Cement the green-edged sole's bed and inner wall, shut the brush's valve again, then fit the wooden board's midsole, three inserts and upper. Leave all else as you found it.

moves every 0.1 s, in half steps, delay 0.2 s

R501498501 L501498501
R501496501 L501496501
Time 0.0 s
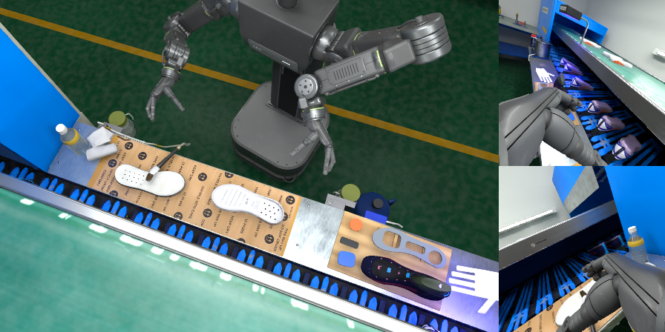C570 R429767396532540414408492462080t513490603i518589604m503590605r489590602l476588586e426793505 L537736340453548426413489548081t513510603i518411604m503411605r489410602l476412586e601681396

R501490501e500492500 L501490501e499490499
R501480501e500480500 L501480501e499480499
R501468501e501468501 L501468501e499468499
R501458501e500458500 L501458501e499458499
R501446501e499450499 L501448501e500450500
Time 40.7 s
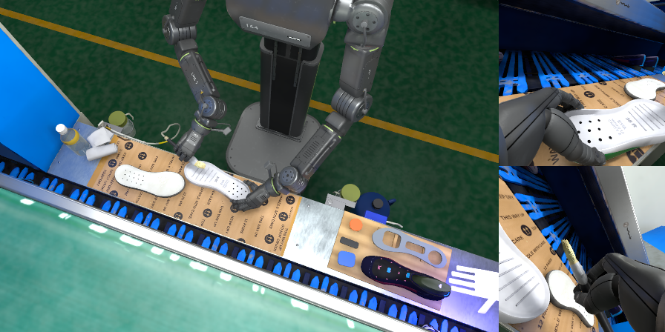C570 R442789365457590488461470413000t511537602i515544605m503540604r490536601l477542591e440743460 L487806340434565539551501586067t514500605i518421606m504419605r490419602l477421590e573747392

R449516503494570477500e605528464 Lt500495501i500503501l497501501
R446518503494570477500 Lt500495500i500502500m500501500
R446518500494570477500 Lt500492500i500504500m500502500r500503501
R446516500493570479500 Lt500487501i499506501m500503500
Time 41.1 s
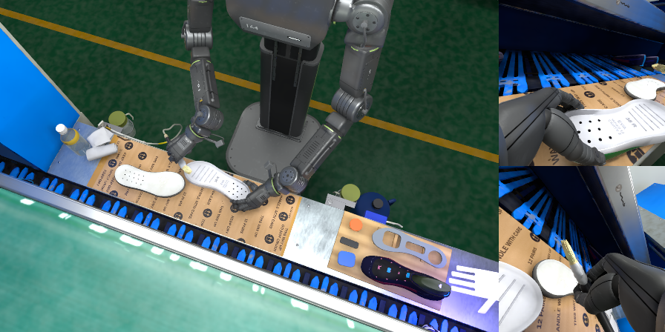C570 R434791365465594499431474433000t511537602i515544605m503540604r489537601l477542591e456748456 L487806340434565539551501586068t514501605i518421606m504419605r490419602l477422590e573747392

R448514498494572480500e548502421 Lt500488501i499505501l497500500
R446514500494572480500e550496414 Lt500492501i500504500m500502500r500501500
R448518501496570479500e550490408 Lt500493501i500503500
R453536501494562480500 Lt500492501
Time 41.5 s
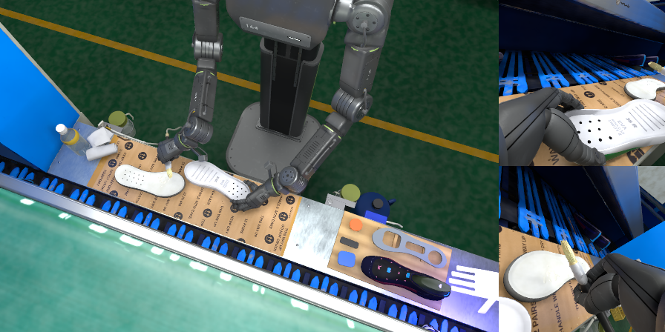C570 R425795365479598507407482467000t511537602i515544605m503540604r489537601l476543591e464750446 L487806340434565539551501586068t514501605i518421606m504419605r490419602l477422591e573747392

R462552501494552483500 Lt500493501
R476558501497534489500e479490453
R489552500r501500500l499500500e468494476 Lt500492501r501502500
R496542501499508499500e467498490 Lt500490501i500504501
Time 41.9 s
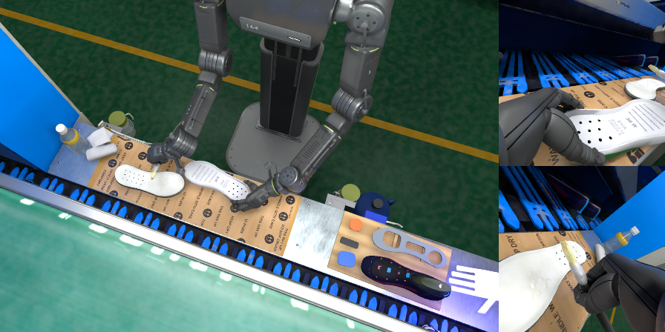C570 R418800365494599509400493504000t511537602i515544605m503540604r489537602l476543591e470748432 L487806340434564539551501586069t514501605i518421606m504419605r490419602l477422591e573747392

R500534503t500511495i501490496m500498499e475498497 Lt500489501i500505501
R500522503t500504499i501497499m500499500 Lt500488501i500506501m500503500r500503500
Rt500499500i500501500m500501500r499500500 Lt500485500i500508500m500504500
Rt500499500i499501500r499501500l501501500 Lt501483500m500505500r500504501
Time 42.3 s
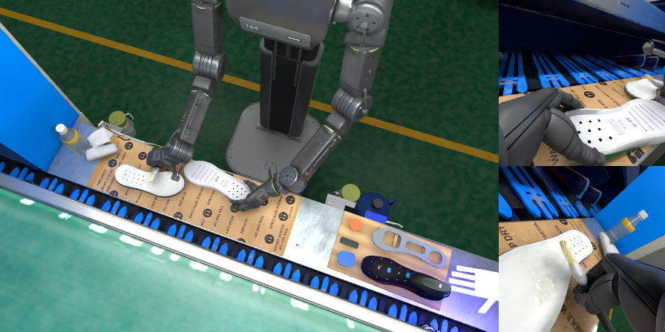C570 R416808365497600509401496512000t511537602i516544605m503540604r490537602l475543592e465747429 L487806340434565539551501586069t514501605i518421606m504419605r490419602l477422591e573747393

Rt500499500i499502500m500502500r499502500l500502500
Rt500498500i499503500m500503500r500503500l500503500 Lt500488501i500506501m500503500r500503500
Rt500493500i499508500m500508500r499508500l500507500 Lt500492501i500504501m500502500r500501500
Rt500484501i500516500m500514500r498518501l500514500 Lt500494501i500503501m500501500
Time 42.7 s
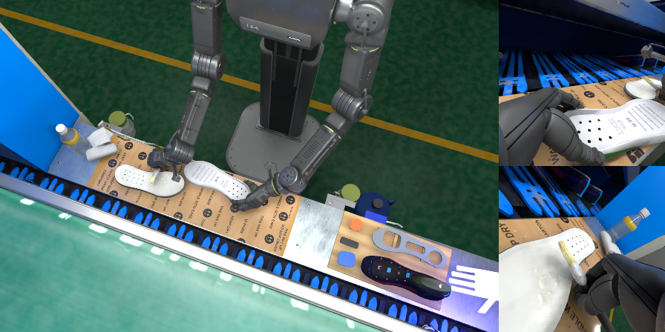C570 R416810365497600508401496512000t511535602i515545605m503542604r489538602l476544592e464747429 L487806340434565539551501586067t514500605i518421605m504420605r490419602l477422591e573747392

Rt501479501i501520500m500515501r500518501l500514500 Lt499496500i500502500
Rt502480501i501517499m500511501r501512500l500510500 Lt500494500i500503500r500502500
Rt502484501i503504500r502507500l501506500 Lt500489500i500505500m500503500r500503500
Rt502488501i502497501 Lt500491501m500502500
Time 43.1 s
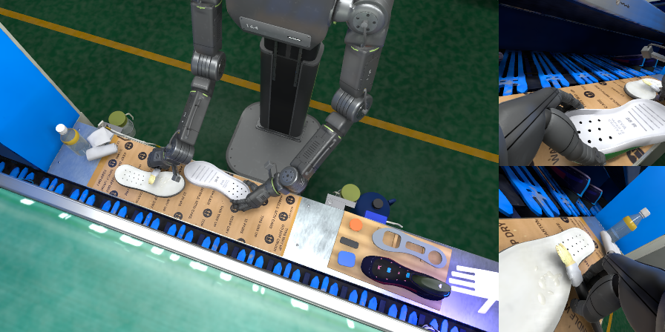C570 R416810365497600508401496512022t511522603i515559605m503555604r488554602l476557592e464747429 L487806340434565539551501586069t514501605i518421606m504419605r490419602l477422591e573747392

Ri501495501 Lt500493501i500503501r500502500
Rt501495500 Lt500495501i500502501m500501500
Rt501497500 Lt500496500i499501500l498500500
Rt501499500
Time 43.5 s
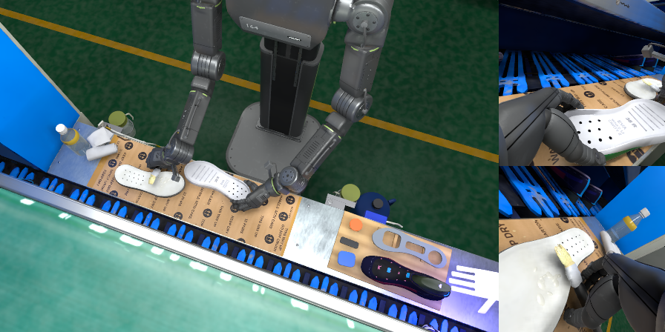C570 R416809365497600508401496512039t513510604i518562605m503560605r490561602l477563592e464747429 L487806340434565539551501586069t514501604i518421605m504419605r490420602l477422591e573747392

Rt501500501 Lt500491501i500503500m500502500
Rt501502501 Lt500493501m500501500
Rt501503501 Lt500495501i500502500
Rt501504501 Lt500496500i500501500
Rt501504501 Lt500497500l499500500
Rt501505500
Rt501506500 Li500500501
Rt501506500 Lt500497501m500500501
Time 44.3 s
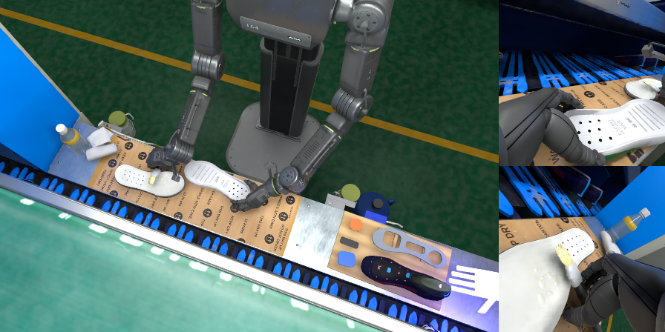C570 R417809365497600508401496512037t513511605i517561605m503560605r490561602l477563592e464747429 L487806340434564539551501586070t513503604i518420605m504419605r490419602l477422591e573747392

Rt501507499 Li500501500r500501500
Rt501508499 Li500501500m500501500
Lt500492501i500502500r500502501l498499500
Rt501506499 Lt500485501i500505500m500503499r500503501
Lt501478501i500509501m500505500
R497498503t500505500 Lt501481501
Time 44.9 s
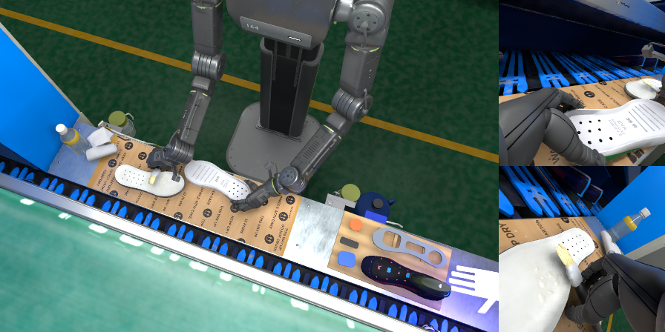C570 R417809365498600508401497512033t513515604i517561605m503560605r490561602l477563592e464747429 L487806340434564539551500586070t513503604i518420606m504419605r490419602l477422591e573747392

R499488501 Lt500486501i500506501m500504500r500502500l498500500
R499468501e518502499 Lt500489500
R500446500t500499500e542500494 Lr500503500
R501434501e557498489 Lt500490500i500505500
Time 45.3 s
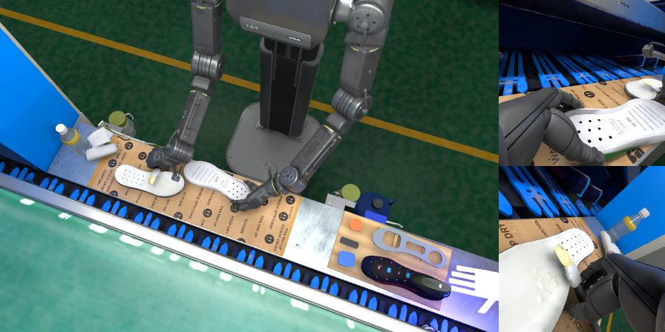C570 R416809365497600508401496512028t513520604i517561605m503560605r490561602l477563592e464747429 L487806340434565539551500586068t514500605i518421606m504419605r490419602l477422590e573747392

R500436503e557494483 Lt500492501i500504500m500502500r499502500
R500456503e540496486 Lt500494501i500502500
Rt500499500 Lt500496500i500501500m500501500
Lt500497500
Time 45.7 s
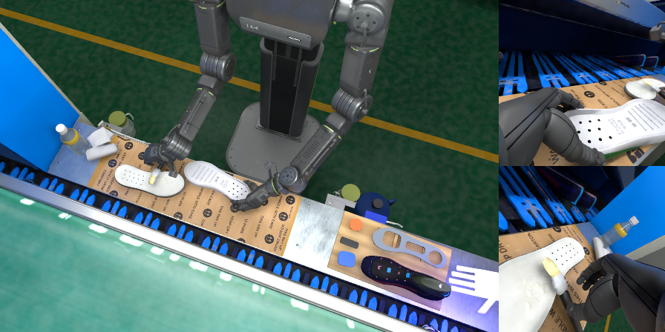C570 R416799365497600508401496512029t513519604i517561605m503560605r490561602l477563592e472747428 L487806340434564539551501586068t514501605i518421605m504419605r490419602l477421590e573747393

Li500501500r500501500
Lt500497500l499501501
Lm499500500
R500500503493502501500 Lt499498500i500500501
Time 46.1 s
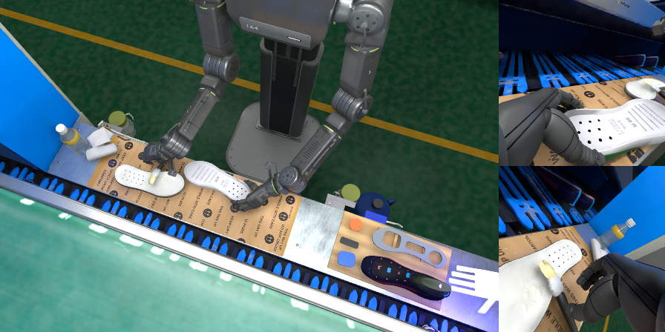C570 R416797365497600508401496512030t513518604i517561605m503560605r490561602l477563592e474747427 L487806340434565539551501586070t513502604i518420605m504419605r489419602l477421590e573747393

R500504503480508506500e494506525 Lt499498501
R500510506463514508500e487512549 Li500501500m500501500
R501516507448520513500e476514572 Li500501500
R501520507435524514500e467514586 Lt500492501i500502500m501502500r500503501l498498499
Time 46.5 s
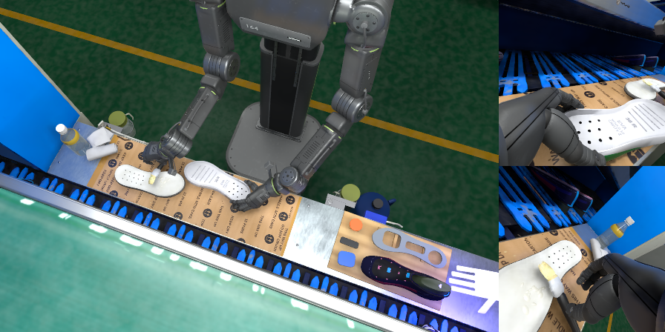C570 R416797365495600502401495515030t513518604i517561605m503560605r490561602l477563592e475747428 L487806340434564539551501586071t513503604i518420606m503418605r489419602l478423591e573747393

R504522507431524515500e470510583 Lt501486501i500505500m501503500
R504526507435522514500e472506571 Lt501480501i499509501m500505501
R503530506446518511500e473502549
R503534503463512506500e469500528 Lt500486501i500507501m500504500
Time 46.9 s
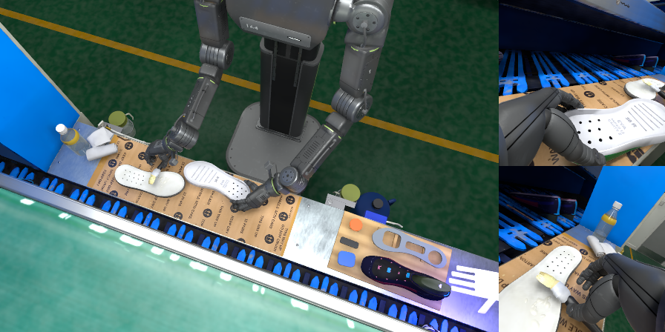C570 R416801365485594469405494530030t513518604i517561605m503560605r490561602l477563592e470749441 L487806340434564539551500586069t513502605i518420605m504419605r489419602l477423591e573747392

R501538501480508503500e465498513 Lt500488501i500506501l498499500
R500530503490504501500t500505500i500496500m500496500r500494500l500495500e469498503 Lt500486501i500507501m500505500
R499518501 Lt500487500m500504500
R500510503i500496500m500495500r500494500l500495500 Lt500486500r501503500
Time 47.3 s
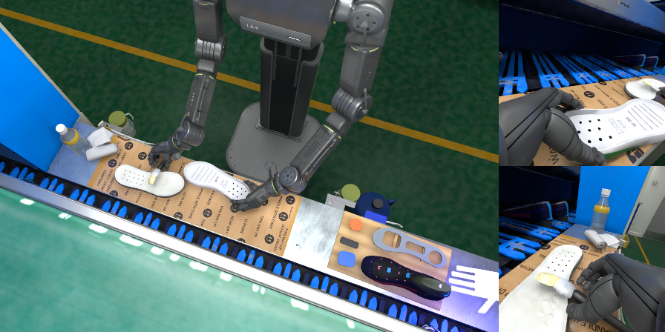C570 R416806364478585452407497537030t513518604i517561605m503560605r490561602l477563592e465750447 L487806340434564539551501586068t513500605i518421606m504419605r490419602l477423591e573747392

Rt499505500i500496500m500495500r500494500l500495500 Lt500485500i500508500l498500500
Ri500496500m500495500r500494500l500495500 Lt500487500i500507500
Rt498505500i500496500m500495500r500494500l500495500 Lt500490500i500505500m500503500r500502500
Rt498506500i500496500m500495500r500494500l500495500 Lt500493500i500503500m500502500
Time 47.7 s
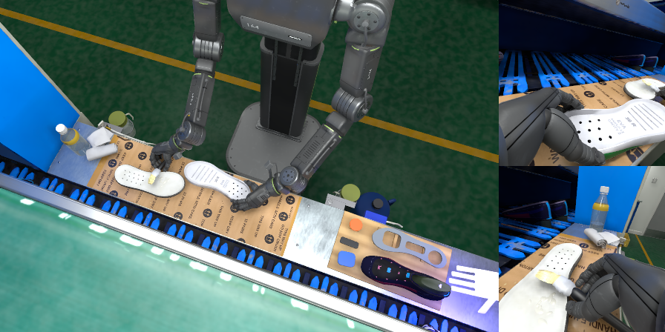C570 R417807365478584450407498537022t515520605i517555605m503554605r490552603l477556592e463749448 L487806341434564539551501586067t513500605i518421606m504420605r490419602l477422591e573747392

Ri500496500m500495500r500494500l500495500 Lt500495500i500502500m500501500r500501500
Rt498507499i500495500m500495500r500494499l500495500 Lt500496501i500501500
Rt498509499i500495500m500495500l500495500 Lt500497501
Rt497504499i500495500m500495500l500495500 Li500501500m500501500l499500500
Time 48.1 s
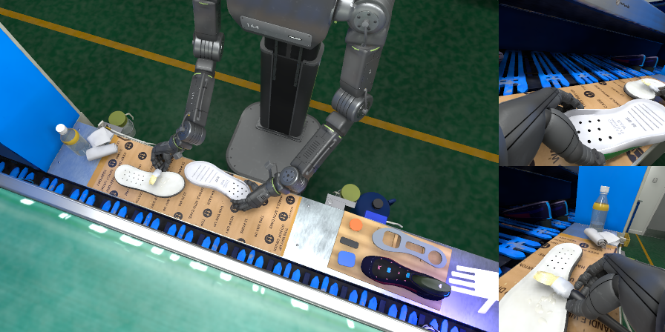C570 R417807365479584450407498537015t515521605i517551605m503548605r489545603l477549592e463749448 L487806341434564539551501586068t513501604i518421605m504419605r490419602l477422591e573747392

Rt498508498i500499499m501500499r501500500l500497500 Lt500497500
Rt498513496i500497498m501499498r500501500 Lt500498500i500500501m499500500
Ll499500500
Rt498513497i500496499r500499500 Li500501500
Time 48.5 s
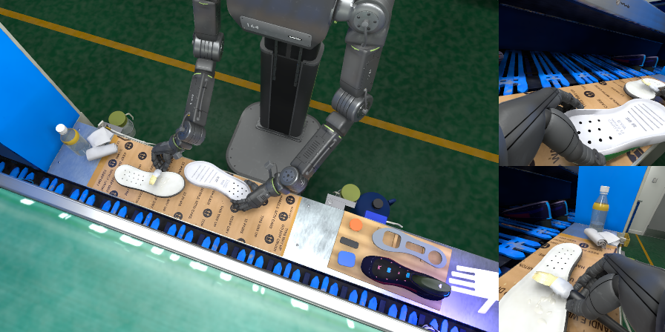C570 R416807365479584450407498537012t515522605i517549605m503545605r490542602l477544592e463749448 L487806341434564539551501586070t513502604i518420605m504419605r490419602l477422591e573747392

Rt499511498m500497499r500499500 Lt500495501m500501500l499499500
Lt501490501i500504500m501502500r500502500
Ri500495498 Lt501491501i500503500
Lt501494501i500502500
Lt501495500m500501500l498500500
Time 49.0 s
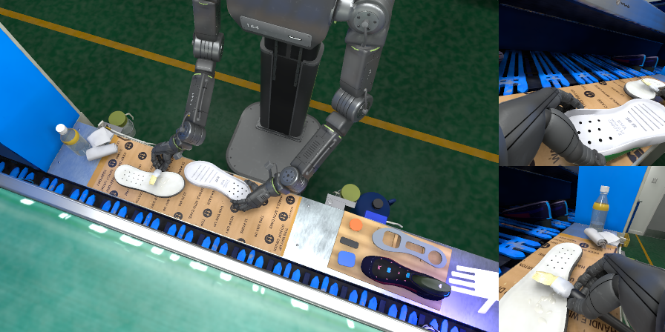C570 R416807365478584450407498537011t515524605i518549605m504546605r490543602l477544592e463749448 L487806341434564539551501586070t513502604i518420605m503419605r490419602l477422591e573747392

Rt499515496i499494498m500496498 Lt500497500i500501500l499500500
Rt501525491i499488496m500493497
R497504500t502535483i499482492m501490495 Lt500497501
R497490500t502535483r501495497e487500501 Li500500501l499501500
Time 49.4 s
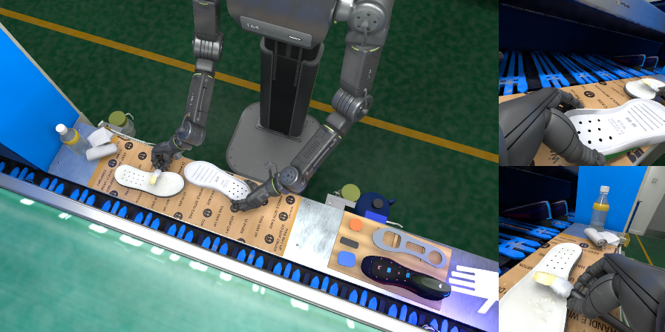C570 R416807365478584450407498537011t515524605i518549605m503546605r489543602l477544592e463749448 L487806341434564539551501586070t514502604i518420605m504419605r490419602l477422590e573747392

R497472500503500500500i500481491m501489494r501494497l500499500 Lt500497501
R500442500504496501500m500488494r501496498
R506422500506490506500i501480491r500498499 Lt500492501i500503500l498499500
R517426500516476513500 Lt501486501i499506500m500503500r500503501
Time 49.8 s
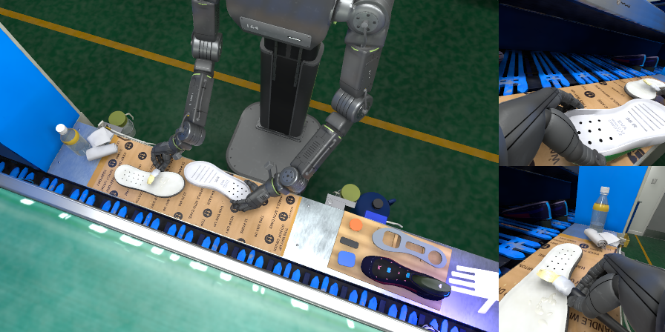C570 R416806364478584451407498537009t517526604i515549605m505546605r490541601l477544592e462749448 L487806340434564539551500586071t513503604i518420606m504419605r490419602l478422590e573747392

R530446499525458523500 Lt501479500i499509500m500505500r500504501
R537468497534446528500e466494528 Lt501479500
R541480496537440531500e470494527 Lt501484501i500507501r500502500l498501500
R542488497538440533500e489496525 Lt500490501i500505501m500503501
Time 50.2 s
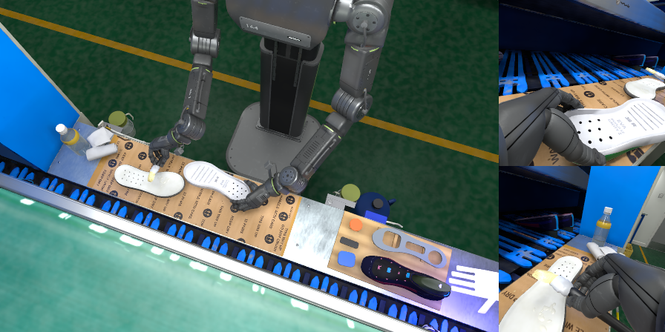C570 R418795364479587455404490526009t517525605i519548605m506546605r489542602l477543592e460749452 L487806340434564539551500586069t514501605i518421605m504419605r490419602l477421590e573747392

R542490497538440533500e500496525 Lt500493501i500503501m500502501r500501500
R542490497538438533500 Lt500495500i500502500
R542490497538438533500 Lt500493501i500504501m500503500r500503500
R542490497538438533500 Lt500489501i500506501m500504500
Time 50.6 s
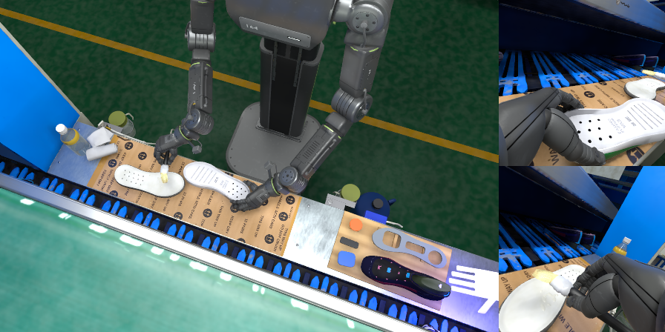C570 R425792364476591467405470488009t517525605i519548605m506546605r489542602l477543592e457748457 L487806340434565539551501586068t514500605i518420606m504419606r490419602l477422590e573747392

R542492497537440531500
R542490497537438531500 Lt500486501r500503501
R544492499537438531500 Lt500483500i500508500r500504501l498501501
R544490499538438533500 Lm500505500
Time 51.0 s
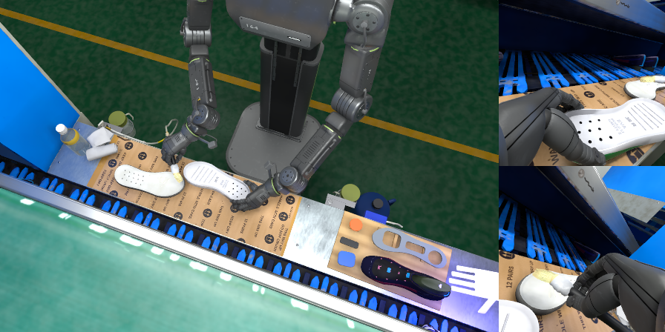C570 R432791363468592478423461449009t517525605i519548605m506546605r489542602l477543592e453747460 L487806340434564539551501586068t514501605i518421606m504420606r490420602l477422590e573747392

R544492499537440531500t499534483i497481491m498488493r501496498 Lr500503500
R537492500532450527500 Lt500487501i500506501m500504500
R528494500525460520500e463488491 Lt500491501i500504501m500502500r500501500l497501500
R517496500516474513500i498480490m503492496r501497499 Lt500494501i500503501m500501500
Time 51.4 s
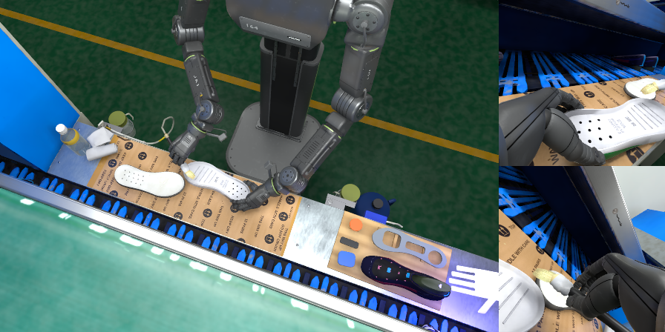C570 R438789363458589484454464419009t517526605i519549605m504545605r489541601l477543592e445745461 L487806340434565539551501586067t514500605i518421605m504420606r490420602l477422590e573747392

Lt500495500r500502500
Lt500491500i500504500m500503500
Rt497533484i499478489m501490494 Lt500485500i500507500m500504500r500503500l497500501
hold
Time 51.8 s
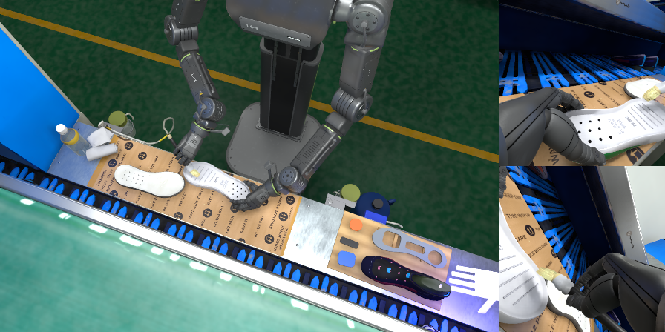C570 R442789363452587486473470408008t518527604i517550605m503545605r490540601l477543592e441743460 L487806340434565539551501586068t513501605i518421606m504419606r490420602l477422590e573747392

Lt500490501i500505501m500503500r500502500
Rt495532484r500499499 Lt500493501i500503501m500502500
Lt500495501i500502500m500501500
R500502494504498501500t494529487i498482492m501491495 Lt500497500i500501500l498501500
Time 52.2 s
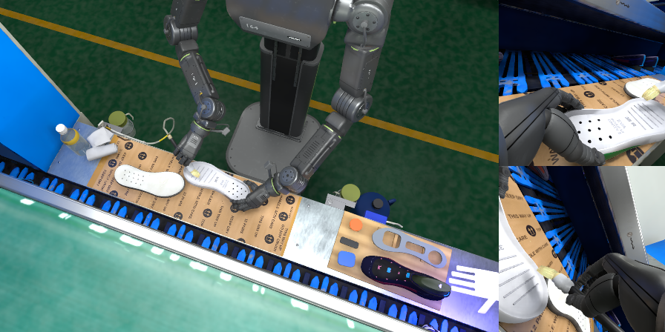C570 R442789363452587486473471408008t519527604i518550606m503545605r490540601l477543592e441743460 L487806340434565539551501586067t513500605i518421606m504420605r490420602l477422591e573747392

R497506486511498500500t493527488i498483493r500499500 Lt500493501i500503500
R494510477517496497500t493525489m501492495 Lt500492501m500502500l497500500
R492512475518496496500t491523491i503481492m501493496 Lt500493501i500503500
R493514479517496497500t491522491i503481492 Li500502500m500501500
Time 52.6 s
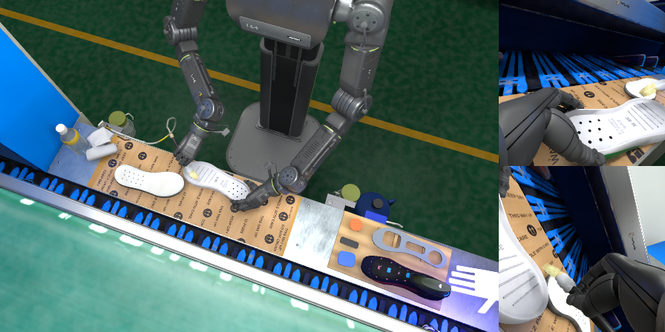C570 R442789362452587488474472407007t518528604i513550605m503544605r490539601l477543592e441743459 L487806340434565539551501586069t513502604i518421606m504419605r490420602l477422590e573747392

R496520487i500485494r500499499
R499522493i494492496r501495497l501499499 Lt500494501
R499520493500498500500i495494497m499494497
R504514490499500499500t496527490i498491496r501497498l500499500
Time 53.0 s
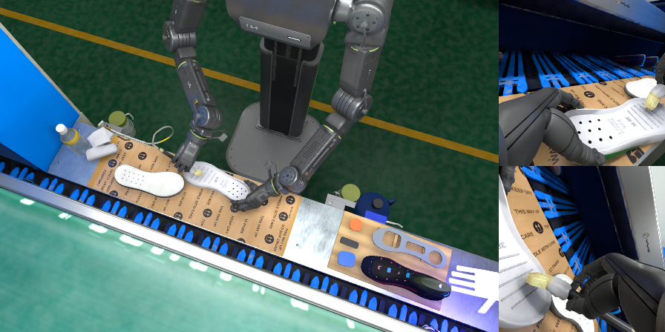C570 R440792359454589495475482405010t514522605i522545604m504544605r490543603l477544592e440744453 L487806340434565539551501586069t513502605i518421605m504419605r490420602l477422590e573747392

R517508486497504497500 Lt500491501i500504501m500502500
R531504486496506496500t496524491i499488495r500498499 Lt500488501i500505501m500503500r500503501
R541504490493508496500 Lt500487501i500506501
R544502493493508496500 Lt501485501i500507501m500504501
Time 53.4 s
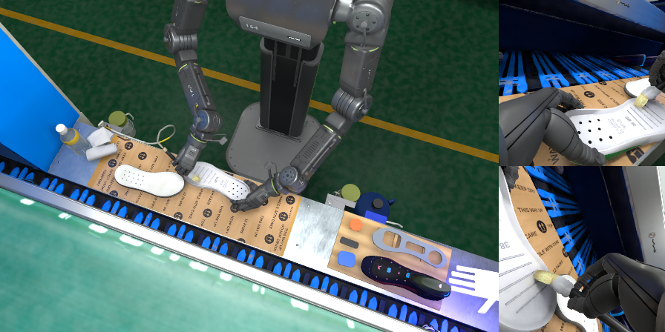C570 R441795357454589495475482405009t514524605i518548605m502545605r490542602l477543592e442744451 L487806340434565539551501586069t513502605i518421605m504419605r490420602l477421590e573747392

R545502497494508494500 Lm500504500
R545502497496508496500 Lr501502500
R545502497496510496500 Lt500484500i500508501l496501500
R545502494494510497500e534508486
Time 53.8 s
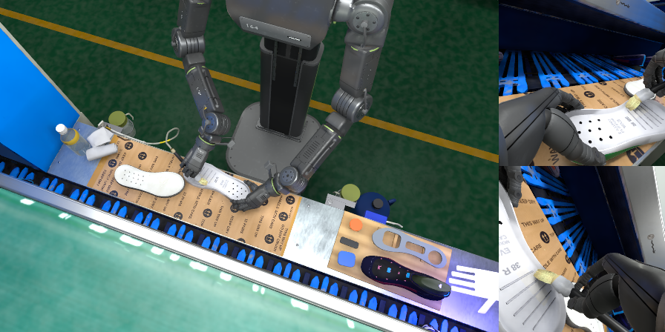C570 R448795355457590494470479407009t514525605i517548605m502545605r490542602l477542592e447747450 L487806340434565539551501586068t514501605i518421606m504420606r489420602l477421590e573747392

R544502493493512496500 Lr500503500
R544502490493512496500r501496498 Lt500487500i500507500
R544502490493512496500 Lt500490500i500505500m500503500
R544502487493512496500 Lt500493500i501503500m500502500r500502500
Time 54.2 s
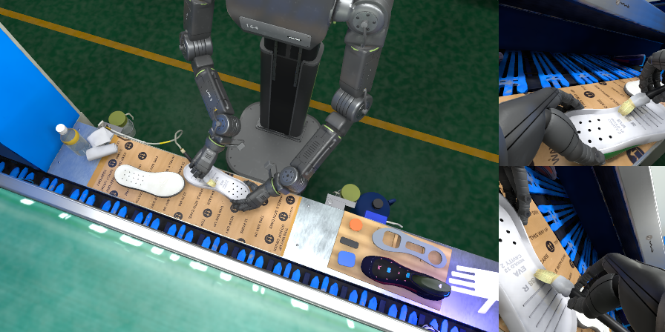C570 R455796354459591494464477410009t514525605i517548605m502545605r490542602l477542592e454748448 L487806340434565539551501586067t513500605i518421606m504420605r490420602l477421590e573747392

R542502486494512497500 Lt500495500i501502500m500501500l497501501
R541502482494510497500 Lt500496501i500501500l498501501
R540502480497508497500 Lt500497501m500501500r500501500
R537500477497506497500 Lt500497501i500501500m499500500
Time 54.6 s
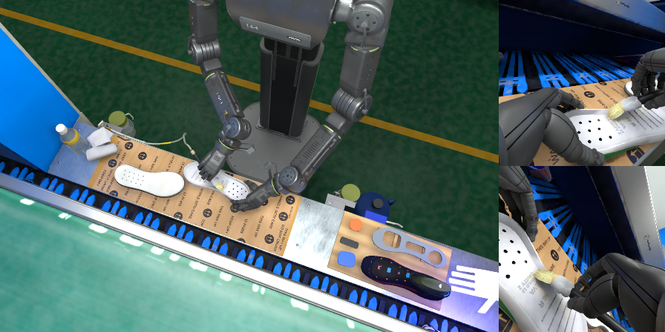C570 R462796352461592493457475414009t514525605i517548605m502545605r490542602l477542592e460749445 L487806340434565538551501586068t513501604i518421605m504420605r490420602l477422590e573747392

R534500477 Lt500497500l498501500
R533498479497502500500 Lt500497500i500500501
R528500483497502500500 Lm500501500
R527500485499502499500 Li500501500
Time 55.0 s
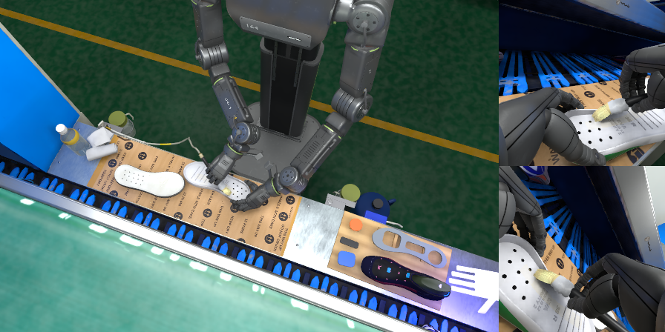C570 R468797348462592493453474416009t514524605i517548605m502545605r490542602l477542592e466749440 L487806340434565539551501586070t513502604i518421605m503419605r490420602l477422590e573747392

R524498485499502499500 Lt500495501i500502500l498500501
R523498486499500499500 Lt500492501i500503500r500502501
R521500487499494499500 Lt500494501m501501500
R520500492499488499500 Li500502500
